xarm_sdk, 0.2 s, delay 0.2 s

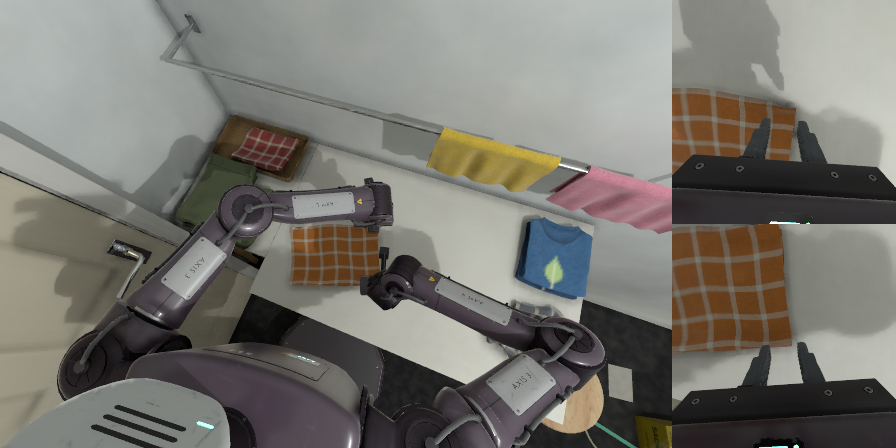R 350 -144 79, 24 7 -97, 24 -97 -1, 34. L 519 -91 80, 11 3 -99, 24 -97 0, 34. Base. Camera 215 -129 988, 29 16 -94, 23 -97 -9
right.set_servo_cartesian([349.6, -144.1, 78.7, -179.5, -14.6, 13.6])
right.set_gripper_position(260)
left.set_servo_cartesian([518.9, -90.6, 80.0, -179.9, -6.8, 13.8])
left.set_gripper_position(262)
base.move(0.0, 0.0, 0.0)

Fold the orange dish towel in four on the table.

right.set_servo_cartesian([349.6, -144.5, 46.4, -179.4, -14.6, 13.6])
left.set_servo_cartesian([518.3, -90.6, 47.4, -180.0, -6.8, 13.8])
base.move(0.0, 0.2, 0.0)
